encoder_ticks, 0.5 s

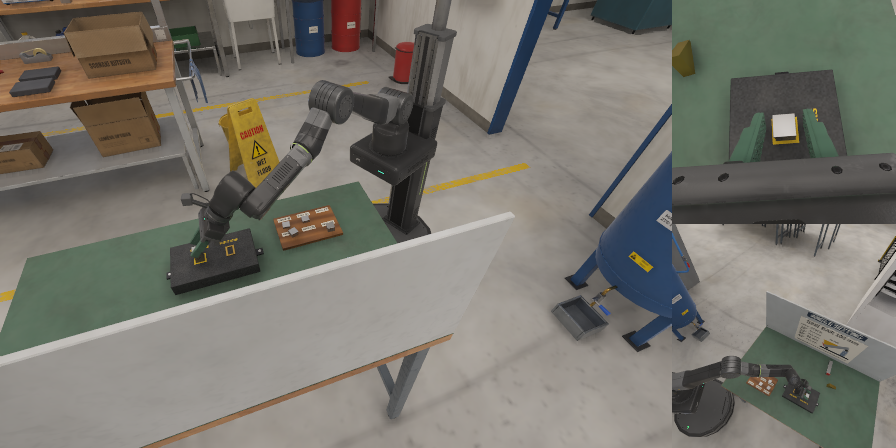R joints -9 73 32 -32 45 -128, 932 -6 91, 58 -29 -76, -44 -90 0, 39. Torso joints 463. Base. Camera 1087 706 816, -49 -49 -72, -70 71 -1
1948,2874,2414,1681,2557,591,39,463,0,0,2048

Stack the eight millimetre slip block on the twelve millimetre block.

1902,2744,2715,1444,2529,895,33,463,0,0,2048
